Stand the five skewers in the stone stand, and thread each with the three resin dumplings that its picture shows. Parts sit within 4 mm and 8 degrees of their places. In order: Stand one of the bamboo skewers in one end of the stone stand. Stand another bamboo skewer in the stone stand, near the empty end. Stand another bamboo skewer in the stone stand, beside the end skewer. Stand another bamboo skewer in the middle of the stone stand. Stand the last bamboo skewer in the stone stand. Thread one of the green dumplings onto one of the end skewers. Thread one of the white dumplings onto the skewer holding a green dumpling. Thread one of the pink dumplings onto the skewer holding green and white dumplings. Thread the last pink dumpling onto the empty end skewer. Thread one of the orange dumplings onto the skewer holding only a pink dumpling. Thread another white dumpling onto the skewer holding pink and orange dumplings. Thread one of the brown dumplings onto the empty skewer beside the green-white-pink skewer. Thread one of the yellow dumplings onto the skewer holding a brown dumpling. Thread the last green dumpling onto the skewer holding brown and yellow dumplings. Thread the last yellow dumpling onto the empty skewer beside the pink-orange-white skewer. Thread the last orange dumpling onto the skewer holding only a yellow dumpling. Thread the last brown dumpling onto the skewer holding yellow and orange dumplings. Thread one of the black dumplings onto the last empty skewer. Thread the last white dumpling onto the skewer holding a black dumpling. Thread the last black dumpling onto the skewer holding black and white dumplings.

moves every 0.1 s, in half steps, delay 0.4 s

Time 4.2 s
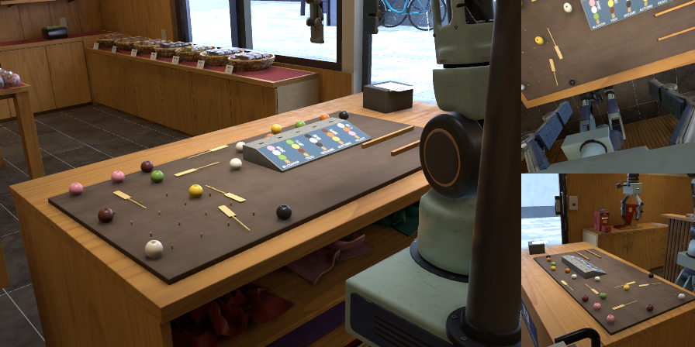C520 R538535522500600500577500563138e557470436

B506518500
B505515500
B504512500
B503509500
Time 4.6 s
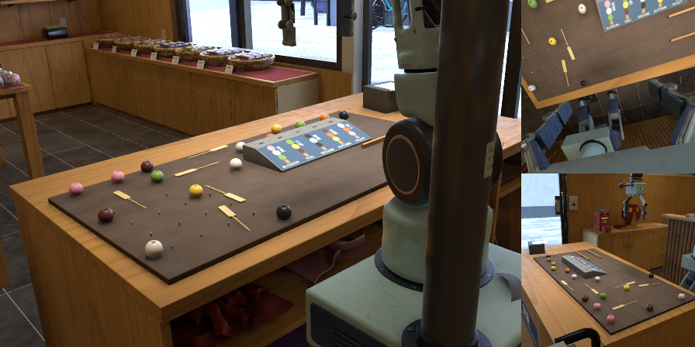C520 R525535518500600500578500563138e544470431

B502505500
hold
hold
hold
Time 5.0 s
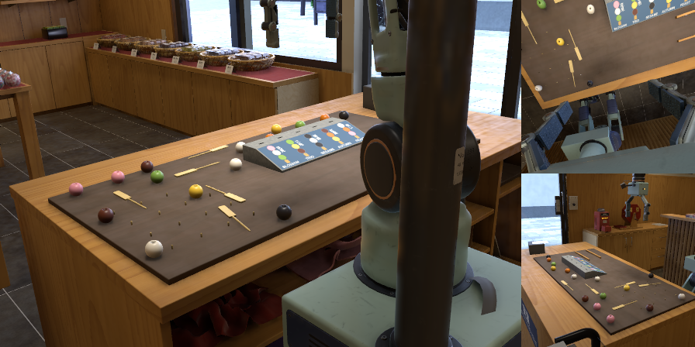C520 R518535515500600500578500563138e538470429

hold
hold
R499502501
R490508504497500497500
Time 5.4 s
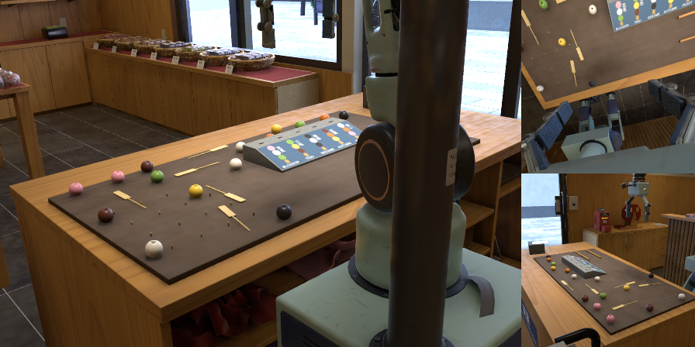C520 R517535515500600500578500563138e536470428

R479518510494500497500
R468530516491498494500
R459540519489498492500
R448552522487498490500
R441562521484498490500
